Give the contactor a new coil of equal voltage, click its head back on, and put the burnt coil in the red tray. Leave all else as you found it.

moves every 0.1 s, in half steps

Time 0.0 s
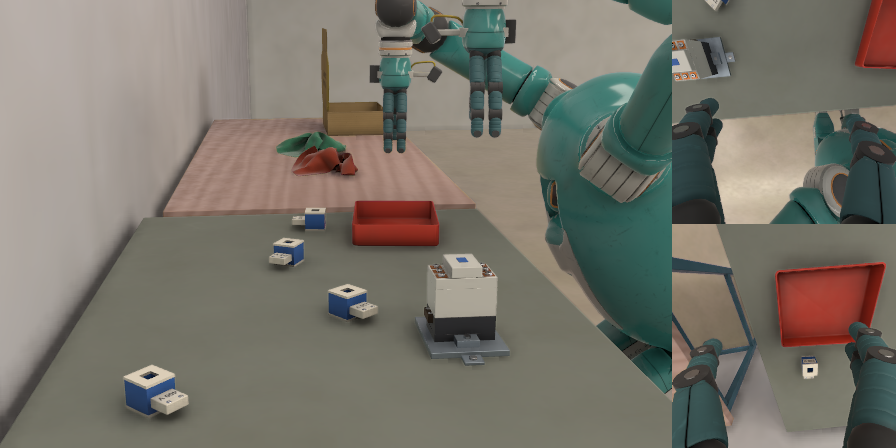C515 R527557620500600499493499400126t500425646i512574647m488574647e549510691 L550536530500600500507500600126t500575645i512426647m488426647e614501497

hold
B500501500
B500504501
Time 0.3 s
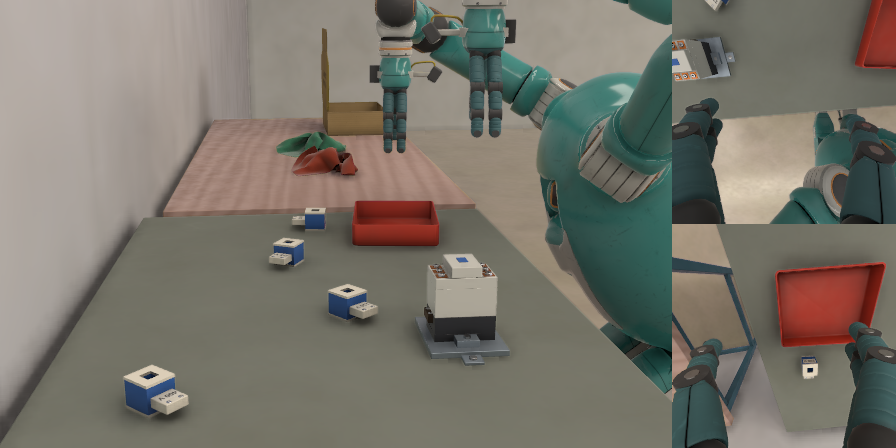C515 R527557620500600499493499400126t500425646i512574647m488574647e549510691 L550536530500600500507500600126t500575645i512426647m488426647e614501497

B500508502
B501513502
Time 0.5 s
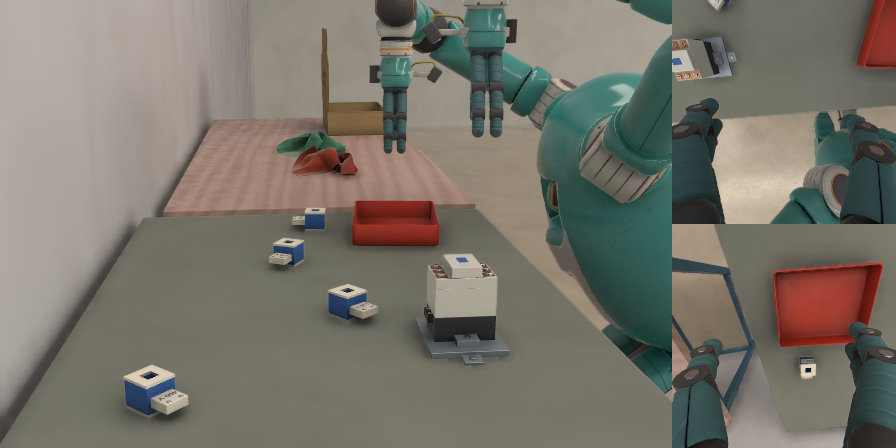C515 R527557619500600499493499400126t500425646i512574647m488574647e548510689 L550536528500600500507500600126t500575645i512426647m488426647e614501496

B501517502
B501520503
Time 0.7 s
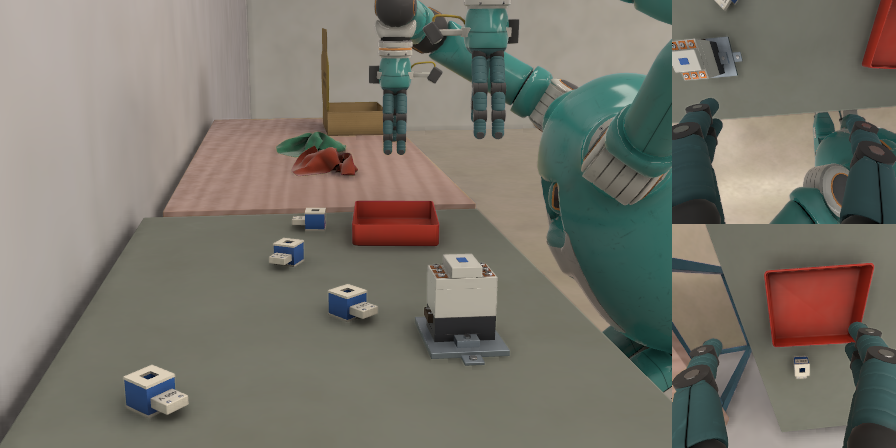C515 R526557614500600499494499400126t500425646i512574647m488574647e547510685 L550536524500600500506500600126t500575645i512426647m488426647e614501492

B501523504
B501527505
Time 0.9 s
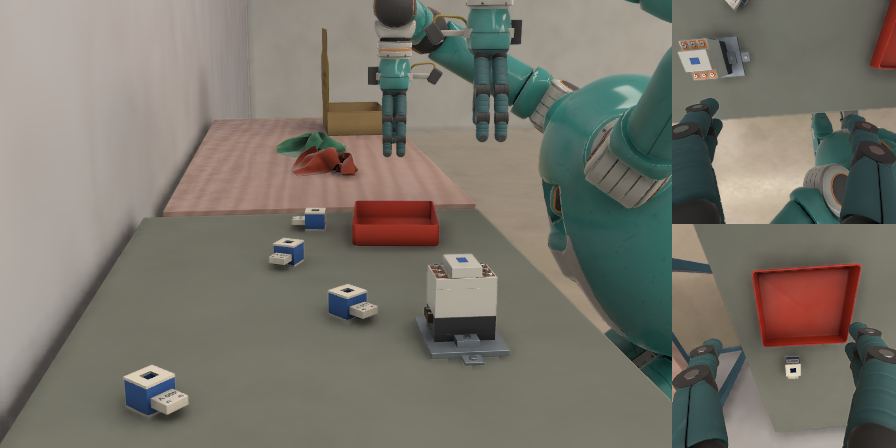C515 R525557609500600499494499400126t500425646i512574647m488574647e546510679 L550536519500600500506500600126t500575645i512426647m488426647e614501487

B501530505
B501532505
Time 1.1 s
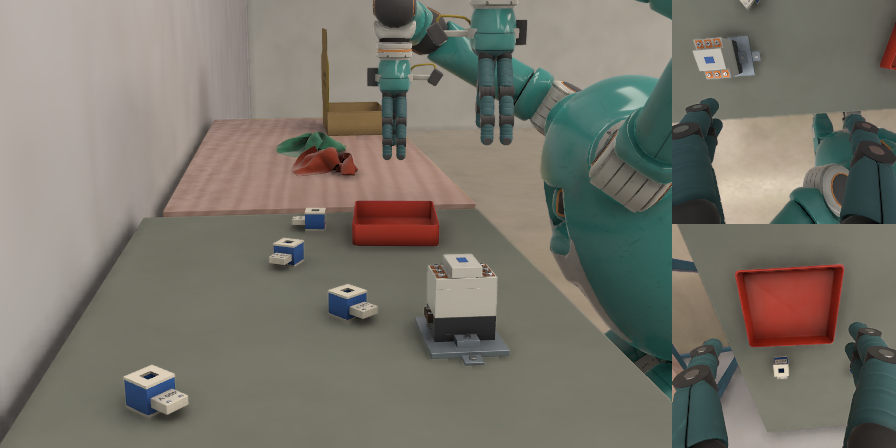C515 R525557601500600499495499400126t500425646i512574647m488574647e545510672 L550536511500600500505500600126t500575645i512426647m488426647e615501480

B501533506
B502535506
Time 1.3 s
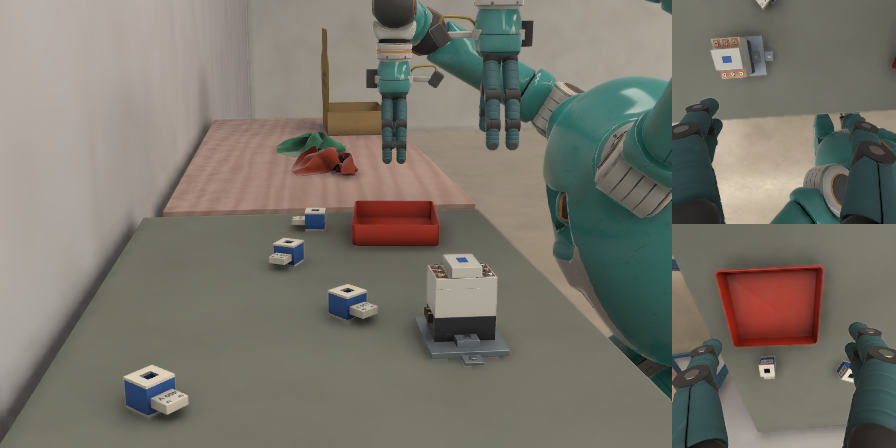C515 R524557593500600499496499400126t500425646i512574647m488574647e544510664 L550536503500600500504500600126t500575645i512426647m488426647e615501473

B502536506
B501537506
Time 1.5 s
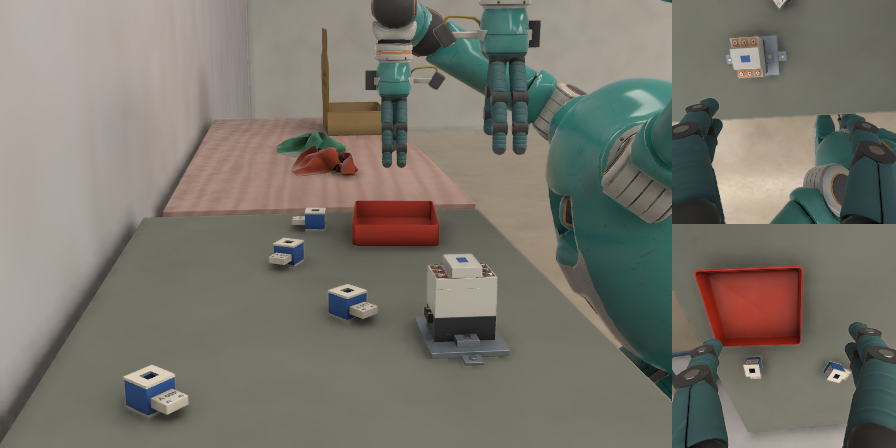C515 R523557584500600499497499400126t500425646i512574647m488574647e543510655 L550536494500600500503500600126t500575645i512426647m488426647e615501464

B501538507
B502538507
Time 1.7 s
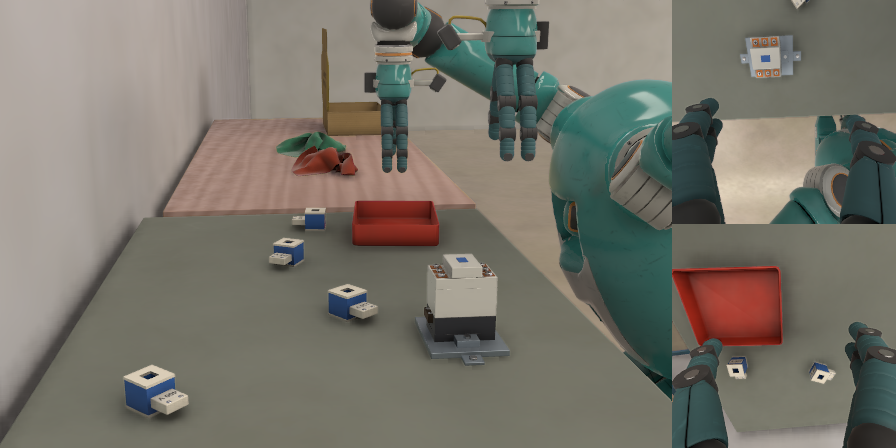C515 R523557574500600499498499400126t500425646i512574647m488574647e541510646 L551536485500600500502500600126t500575645i512426647m488426647e616501456

B502537506
B501535506
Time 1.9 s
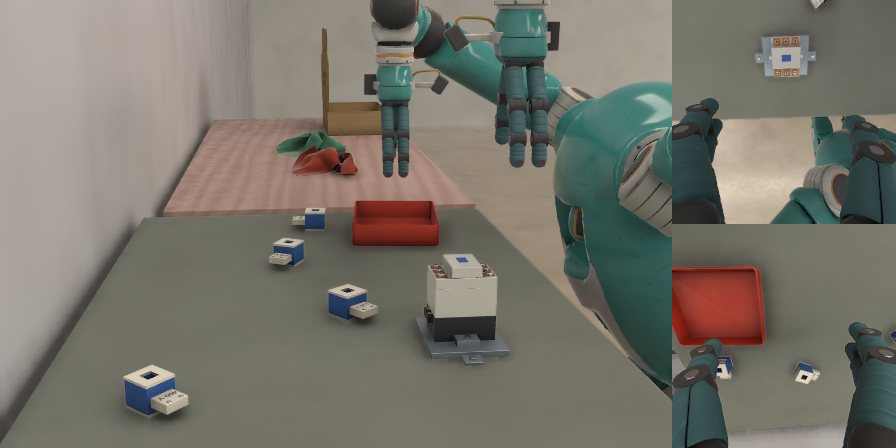C515 R522557565500600499499499400126t500425646i512574647m488574647e540510637 L551536476500600500501500600126t500575645i512426647m488426647e617501447

B501533506
B501532505
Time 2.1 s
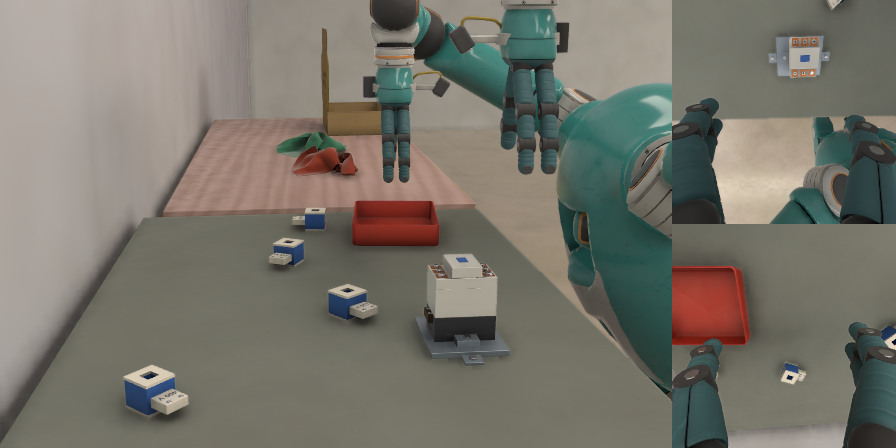C515 R522557556500600499500499400126t500425646i512574647m488574647e539510628 L552536467500600500500500600126t500575645i512426647m488426647e617501440

B501530505
B501527505
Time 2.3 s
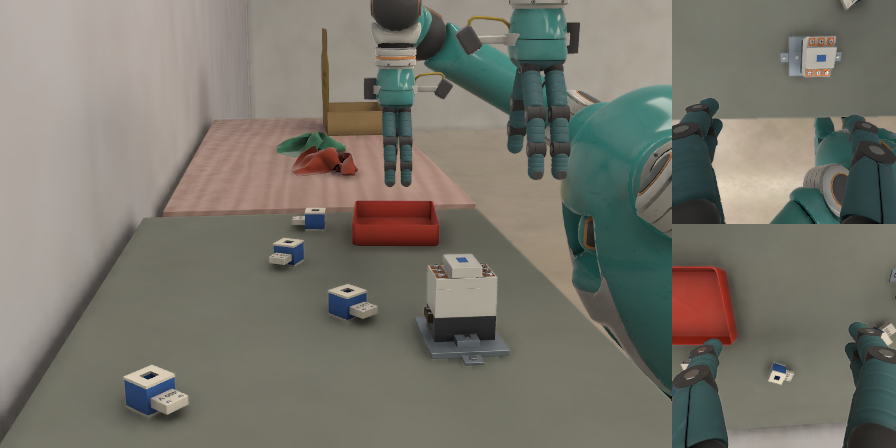C515 R522557549500600499501499400126t500425646i512574647m488574647e538510621 L552536460500600500499500600126t500575645i512426647m488426647e618501433

B501524504
B501520503
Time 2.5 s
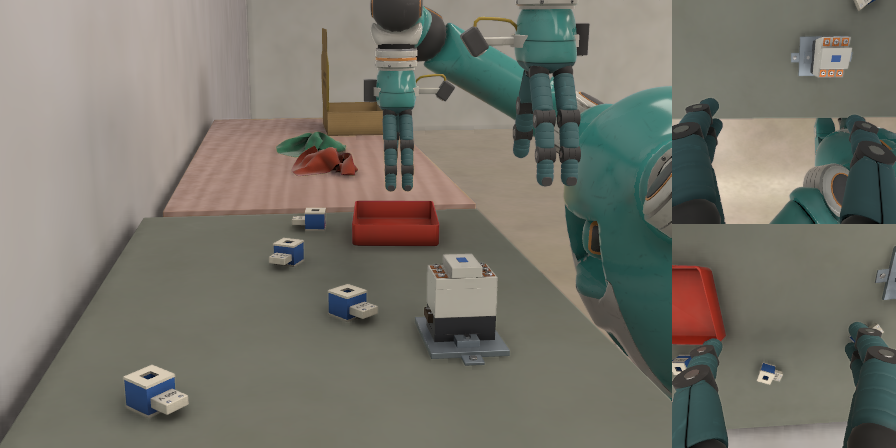C515 R522557544500600499501499400126t500425646i512574647m488574647e538510615 L552536455500600500499500600126t500575645i512426647m488426647e619501427

B501516503
B501513502
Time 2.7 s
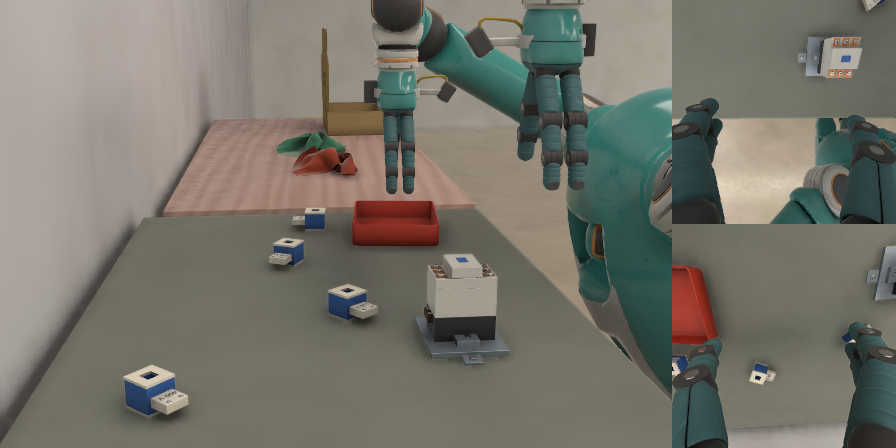C515 R522557538500600499502499400126t500425646i512574647m488574647e537510610 L553536450500600500498500600126t500575645i512426647m488426647e619501423

B501509502
B500505501
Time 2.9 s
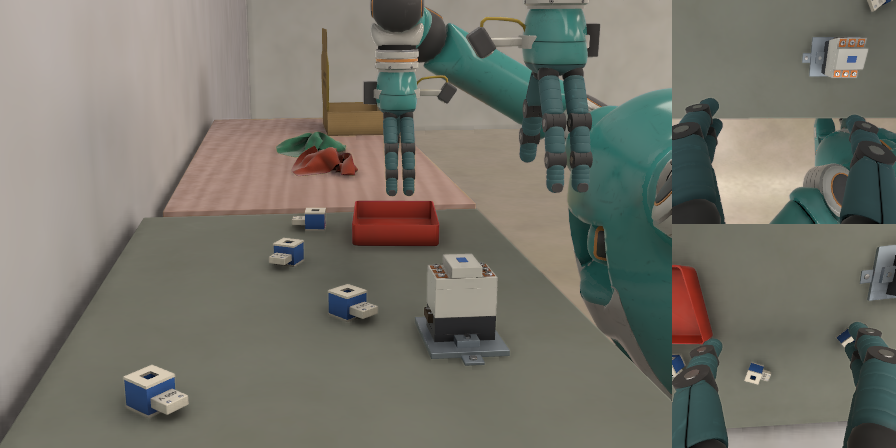C515 R521557536500600499502499400126t500425646i512574647m488574647e537510608 L553536447500600500498500600126t500575645i512426647m488426647e619501421

hold
hold
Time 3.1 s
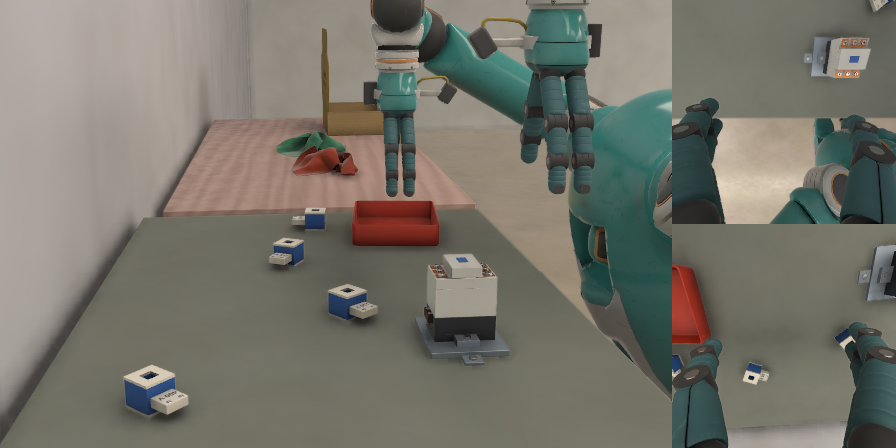C515 R521557535500600499502499400126t500425646i512574647m488574647e537510607 L553536447500600500498500600126t500575645i512426647m488426647e619501421

hold
hold
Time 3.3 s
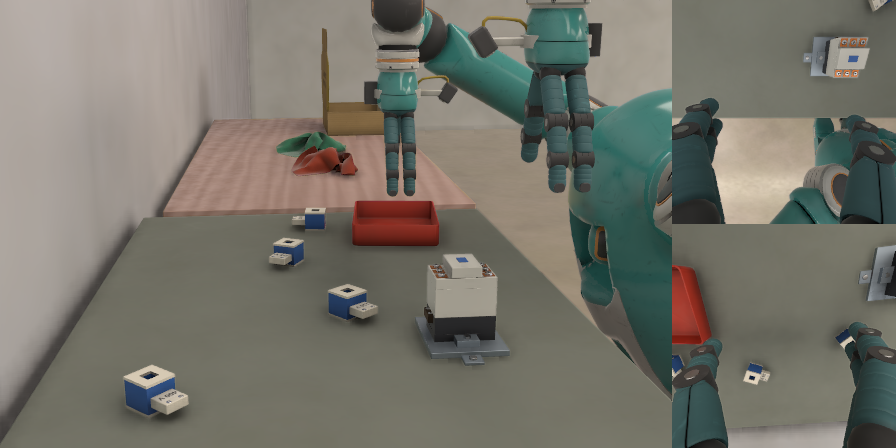C515 R521557536500600499502499400126t500425646i512574647m488574647e537510608 L553536447500600500498500600126t500575645i512426647m488426647e619501421

hold
hold
hold
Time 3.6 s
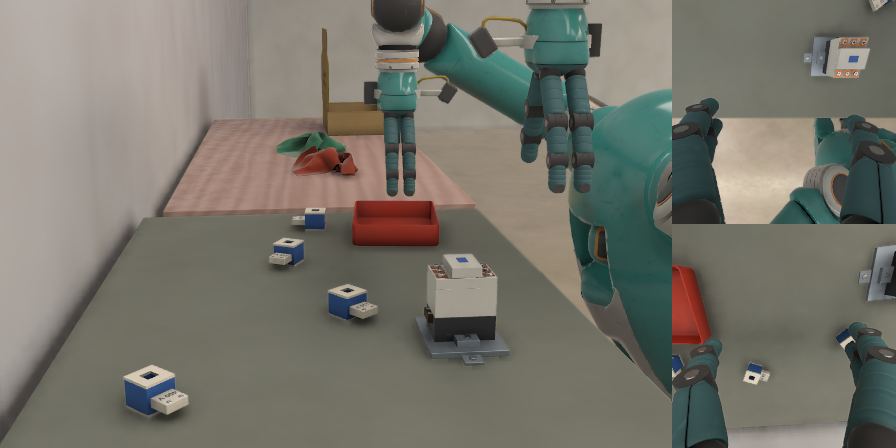C515 R521557535500600499502499400126t500425646i512574647m488574647e537510608 L553536447500600500498500600126t500575645i512426647m488426647e619501421

L490514517t500492500i500508500m500508500e479510490
L480530538500498500500t500488500i500512500m500512500e467508491
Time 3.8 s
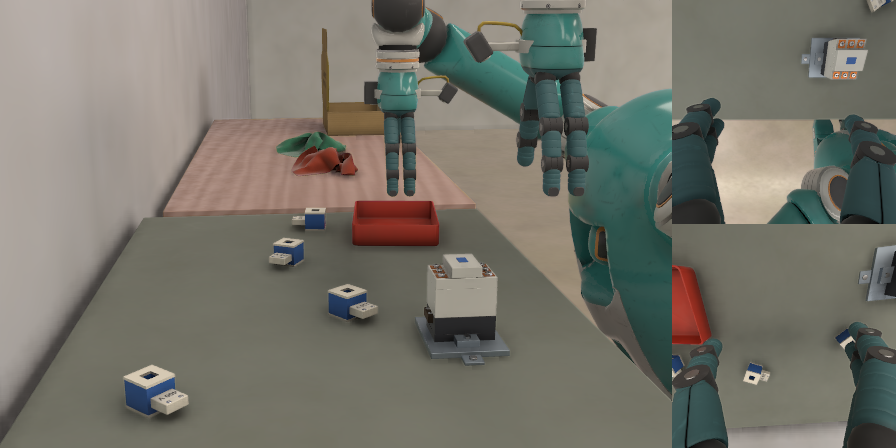C515 R522557535500600499502499400126t500425646i512574647m488574647e537510608 L551539450500600500498500600124t500571646i512430647m488430647e618502420

L472546558t500489500i500512500m500512500e463492506
L467556571500496500500t500491499i500511499m500511499e453488509
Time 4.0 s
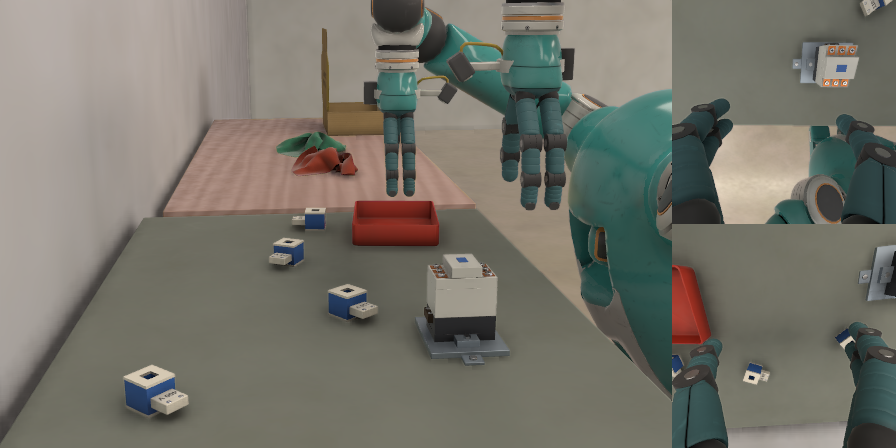C515 R521557535500600499502499400126t500425646i512574647m488574647e537510607 L548544457500600500497500600108t500564646i512438647m488438647e614501420

L462560575t500493500i500511500m500511500e439492510
L460560574500496502500t500494500i500511500m500511500e436492516
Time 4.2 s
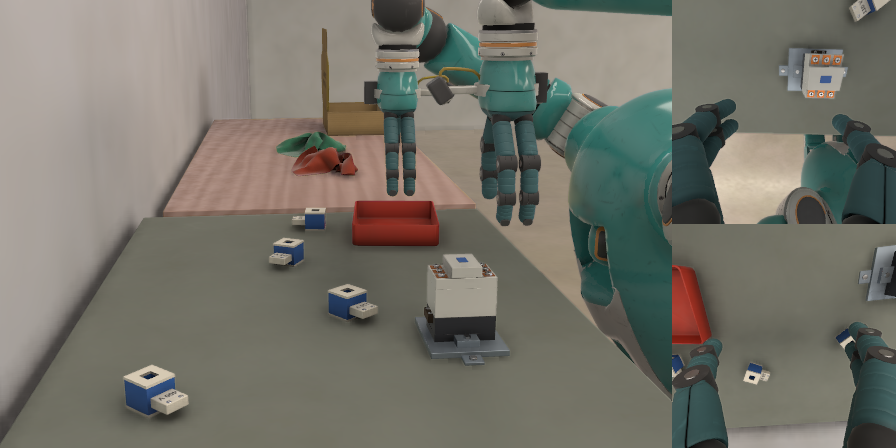C515 R521557535500600499502499400126t500425646i512574647m488574647e537510608 L544551465501600499496501600097t500559646i512445647m488445647e607500422

L465556571t500494500i500512500m500512500e439490522
L470548563502498502500t500493500i500511500m500511500e445490525
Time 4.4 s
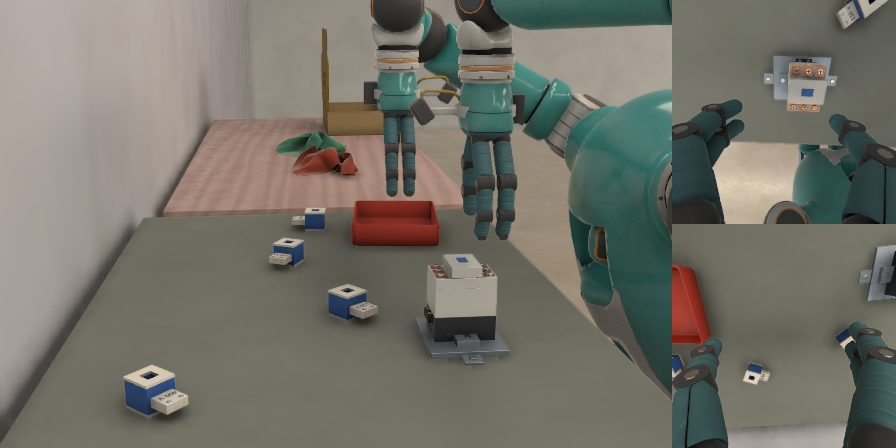C515 R521557535500600499502499400126t500425646i512574647m488574647e537510607 L540557473500600499495501600087t500556646i512452647m488452647e600499425

L475538552502496500500t500493500i500505500m500505500e456492522
L480530538t500492500i500504500m500504500e464496518
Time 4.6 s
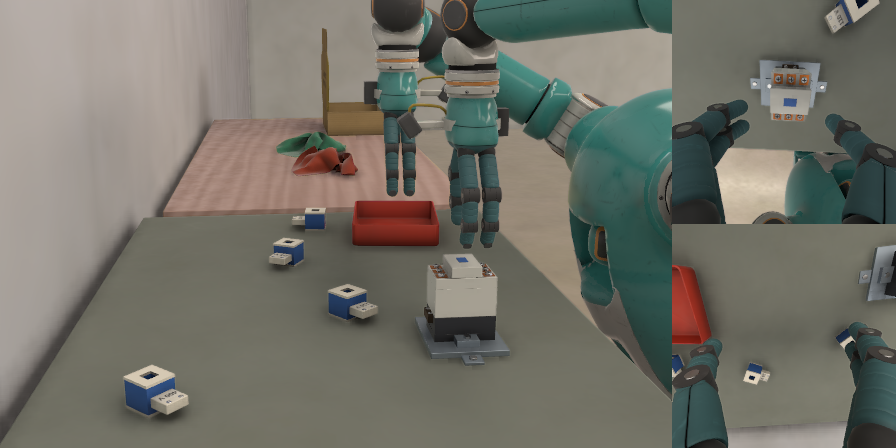C515 R521557535500600499502499400126t500425646i512574647m488574647e537510608 L538561478501600499493501600079t500552646i512455647m488455647e595497428

L488518521t500491500e481500508
Lt500499500i500504500m500504500
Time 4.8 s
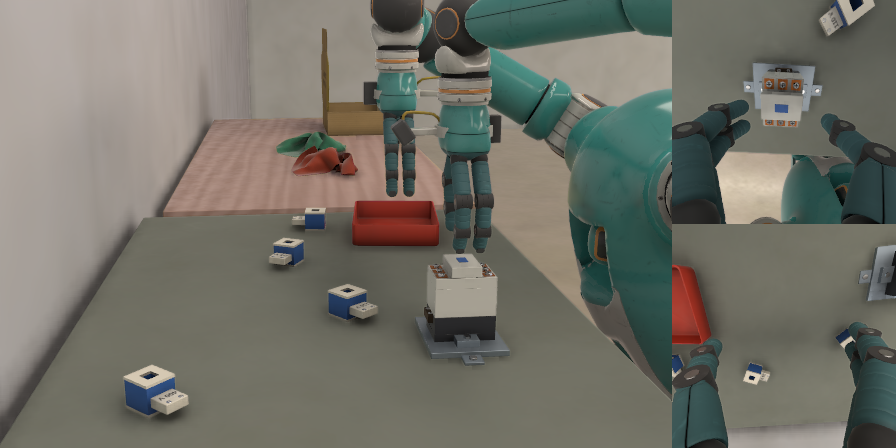C515 R521557535500600499502499400126t500425646i512574647m488574647e537510607 L537563480501600499493501600073t500547646i512457647m488457647e592497429

Lt500489500i500513499m500513499
Lt500498500i500501500m500501500
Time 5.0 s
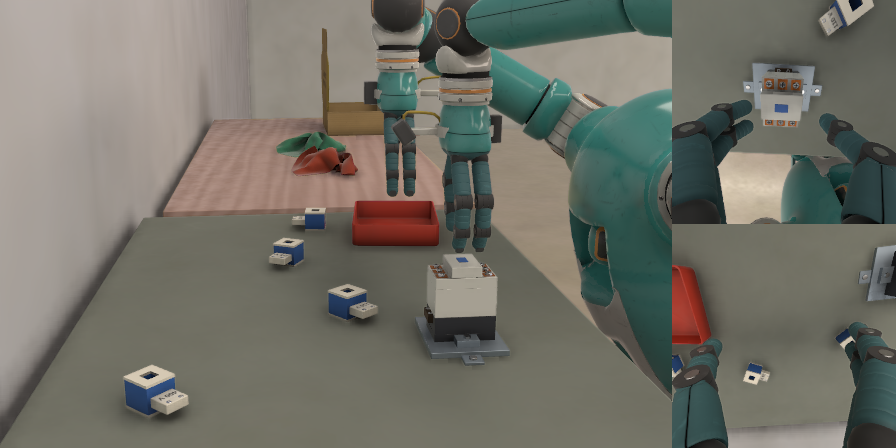C515 R522557535500600499502499400126t500425646i512574647m488574647e537510607 L537562480500600500493500600064t500544646i512462646m488462646e592497429

L500504500t500493500i500505500m500505500
L500522498t500500499i500496500m500496500e493514487
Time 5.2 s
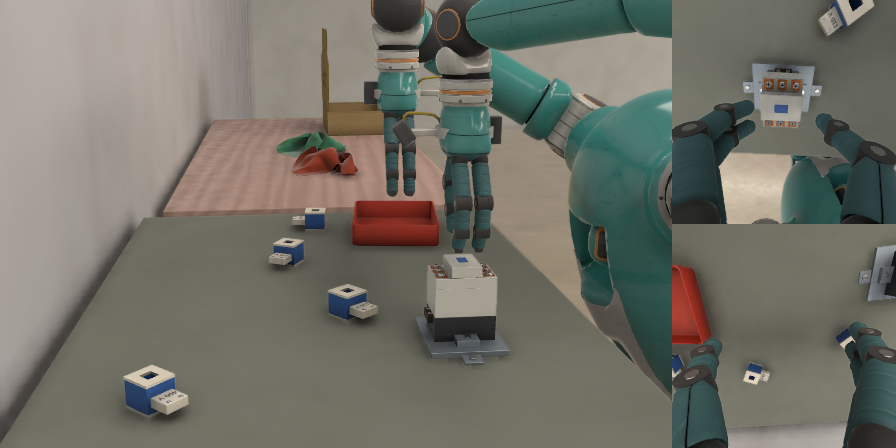C515 R521557535500600499502499400126t500425646i512574647m488574647e537510608 L537563480500600500493500600062t500542646i512462647m488462647e592497429

L503540494i500497500m500497500e486524479
L503554494t500501500e486522482
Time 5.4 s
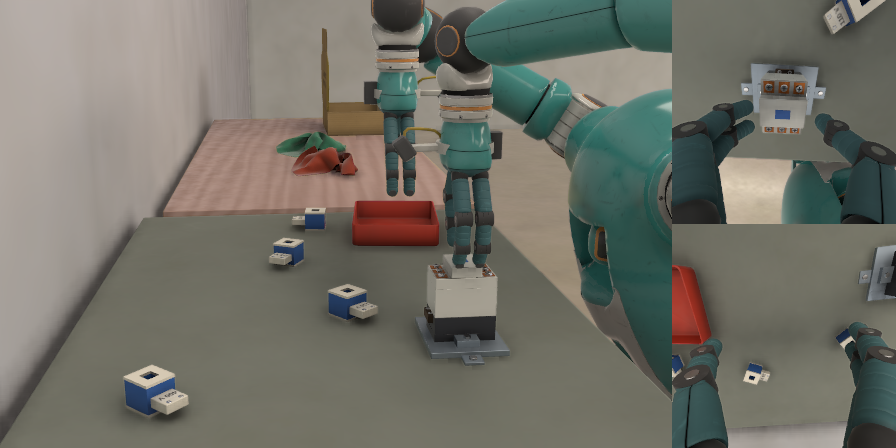C515 R521557535500600499502499400126t500425646i512574647m488574647e537510608 L537569479501600500493500600064t500542645i512460646m488460646e590500427

L500558498
L500548500
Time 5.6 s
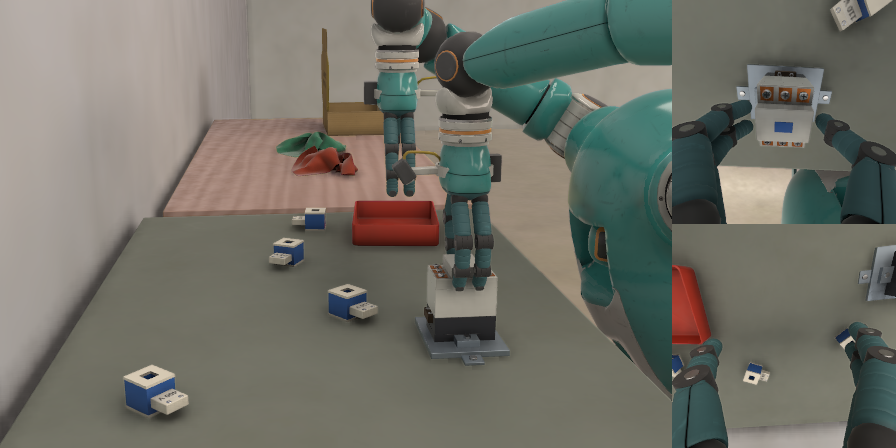C515 R521557535500600499502499400126t500425646i512574647m488574647e537510608 L537575479501600500493500600066t500542646i512459647m488459647e589502426

L500534500
L500520500
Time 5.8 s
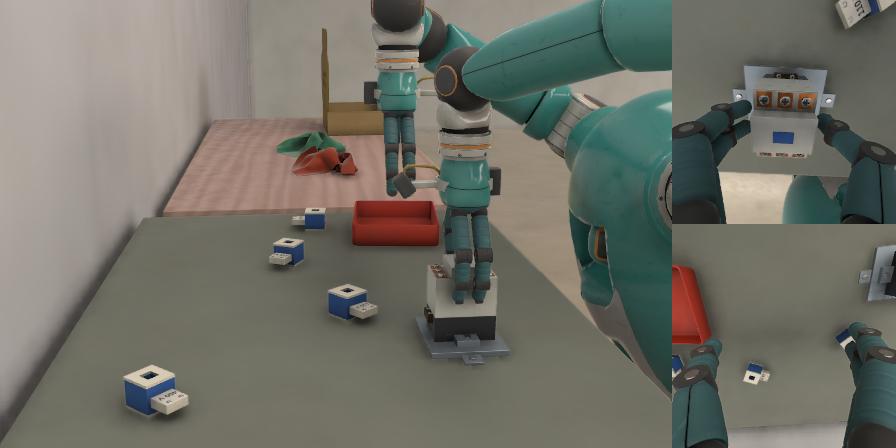C515 R521557535500600499502499400126t500425646i512574647m488574647e537510608 L537578479501600500493500600066t500542646i512459647m488459646e588502426

hold
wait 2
Lt500495500i500505500m500505500
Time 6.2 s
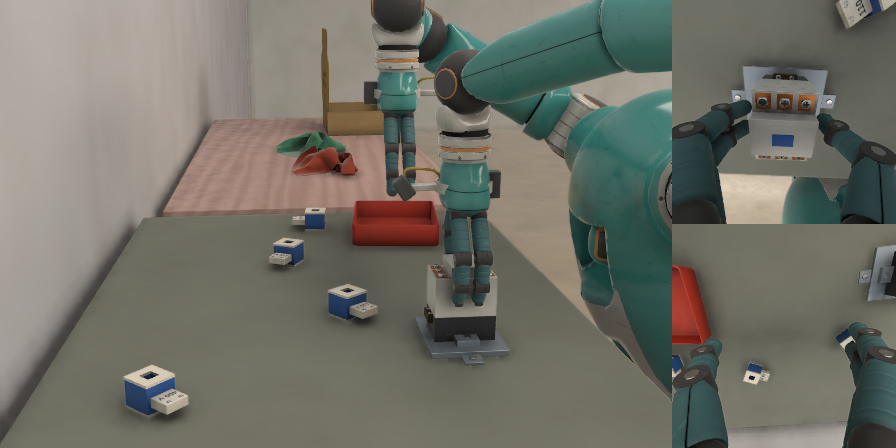C515 R521557535500600499502499400126t500425646i512574647m488574647e537510608 L537579479501600500493500600066t500542646i512459647m488459646e588502426

hold
Lt500495500i500505500m500505500
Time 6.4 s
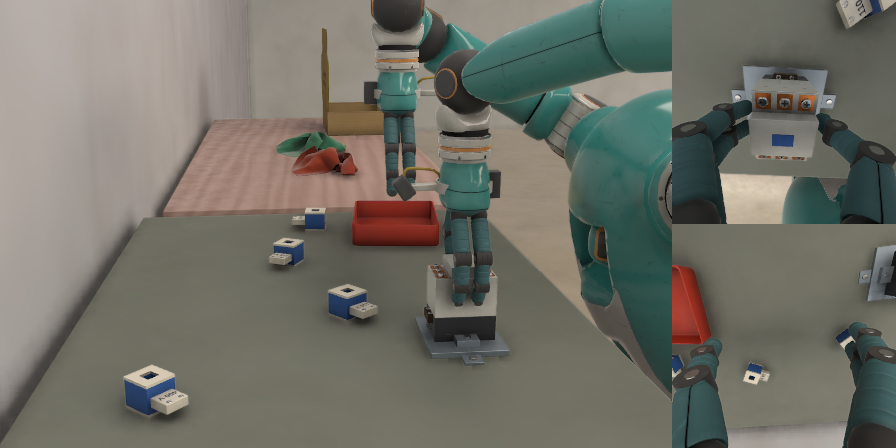C515 R521557535500600499502499400126t500425646i512574647m488574647e537510608 L537579479501600500493500600060t500539646i512462647m488462647e588502426

Lt500495500i500505500m500505500
Lt500495500i500505500m500505500
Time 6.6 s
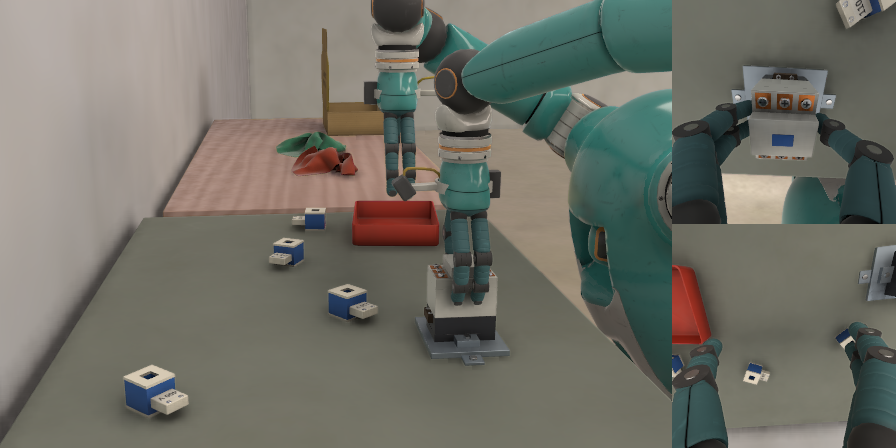C515 R521557535500600499502499400126t500425646i512574647m488574647e537510608 L537578479501600500493500600056t500537646i512464647m488464647e588502426

Lt500495500i500505500m500505500
Lt500495500i500501500m500501500
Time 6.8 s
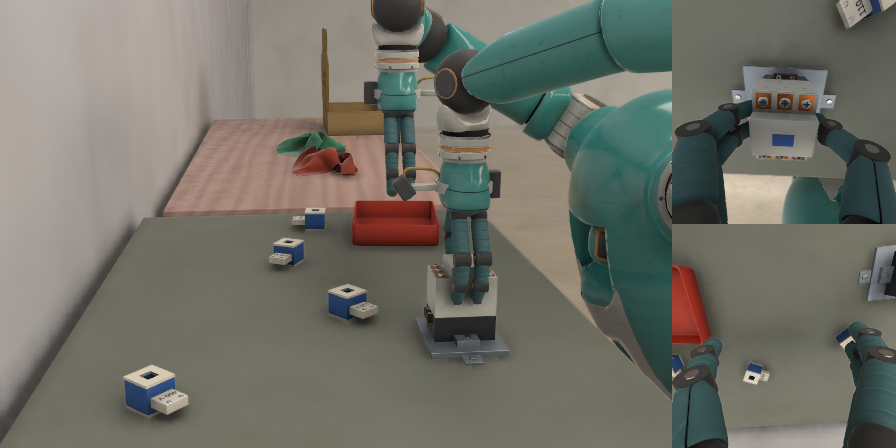C515 R521557535500600499502499400126t500425646i512574647m488574647e537510608 L537578479501600500493500600051t500534646i512466647m488466647e588502426

Lt500494498i500505499m500504499
Lt500481495i500514497m500514497
Lt500470489i500524494m500524494
L500496500t500468488i500526493m500526493
L500492500t500468487i500527492m500527492
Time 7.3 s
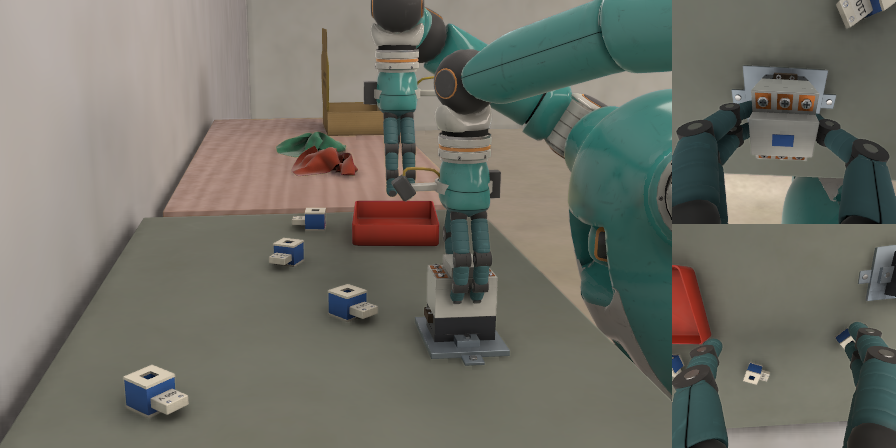C515 R521557535500600499502499400126t500425646i512574647m488574647e537510608 L537579479501600500493500600047t500532645i512468646m488468646e588502426

L500486500
L500480500
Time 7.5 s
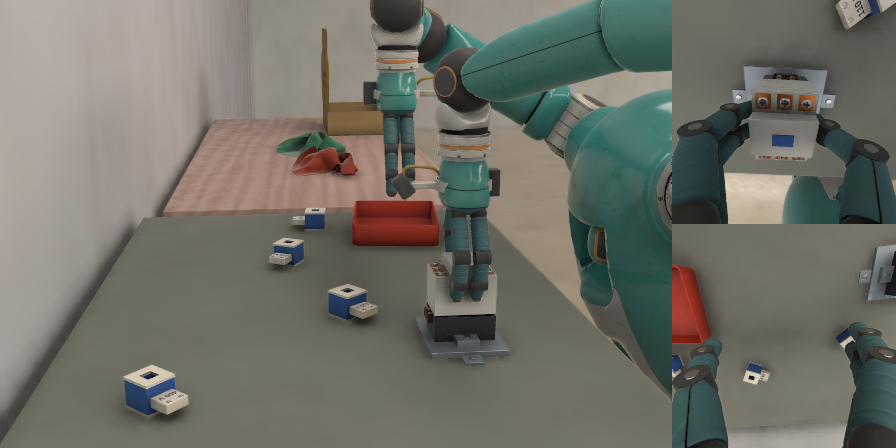C515 R521557535500600499502499400126t500425646i512574647m488574647e537510608 L537577479501600500493500600047t500532645i512468646m488468646e588502426

L502476500m500526493
L500480500
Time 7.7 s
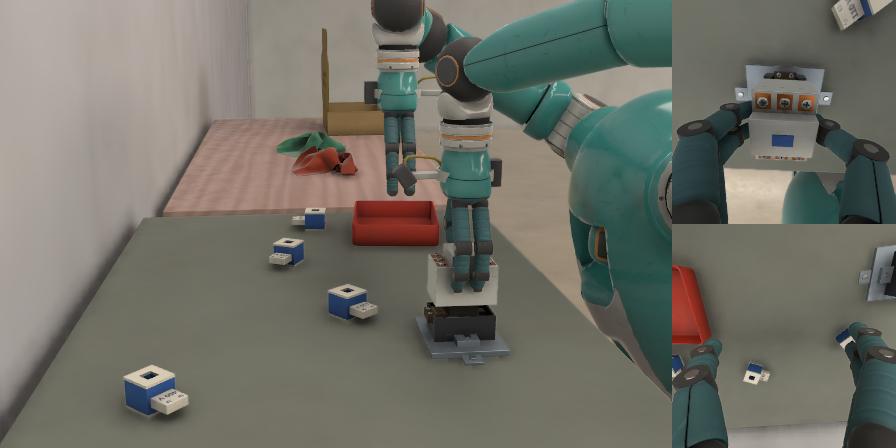C515 R522557535500600499502499400126t500425646i512574647m488574647e537510608 L537575479500600500493500600047t500532645i512468646m488468646e589502426

L500476500500500500500
L500470500
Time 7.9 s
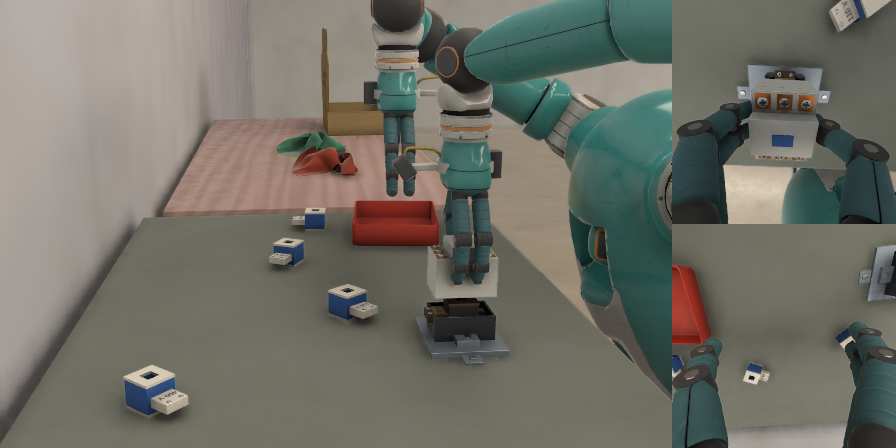C515 R521557535500600499502499400126t500425646i512574647m488574647e537510608 L537572479500600500493500600047t500532645i512468646m488468646e589501426

L500474500
hold
